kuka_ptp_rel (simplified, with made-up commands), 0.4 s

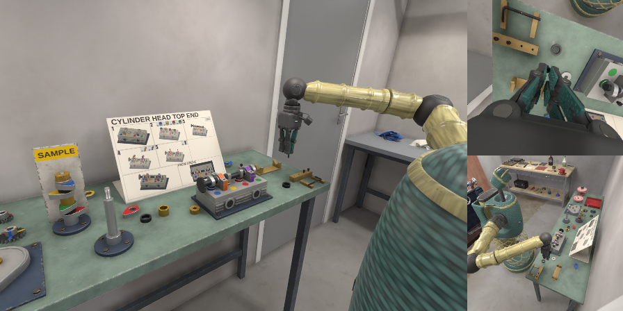R joints 121 62 72 110 106 94 -132, 670 -344 145, 1 0 -100, 3 100 0, 8. Torso joints 534. Base. Camera 90 432 456, 71 -61 -35, -64 -77 5

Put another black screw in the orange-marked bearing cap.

PTP_REL {A1 -1.24, A2 -8.43, A3 1.64, A4 -0.75, A5 2.23, A6 -2.31, A7 7.15}
GRIP(0.3)
